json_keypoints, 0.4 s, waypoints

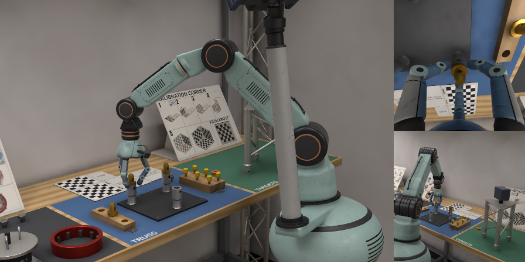R 496 241 83, -1 4 -100, 61 79 3, 37, tips 0 -27 146, 23 13 146, -23 13 147. Base. Camera -768 1410 698, 62 -74 -25, -77 -64 -1
{"arm": {"points": [497.4, 236.0, 202.8, 478.8, 218.7, 82.1, 513.4, 263.9, 83.7], "thumb": [0.0, -26.6, 146.3], "index": [22.9, 13.5, 146.3], "middle": [-22.7, 13.0, 146.7]}, "base": [0.0, 0.0, 0.000]}

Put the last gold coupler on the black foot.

{"arm": {"points": [497.3, 235.9, 205.8, 475.5, 214.4, 84.9, 516.7, 268.2, 86.9], "thumb": [0.0, -31.6, 146.3], "index": [27.2, 16.1, 146.5], "middle": [-28.0, 16.5, 146.2]}, "base": [-0.1, 0.0, 0.000]}
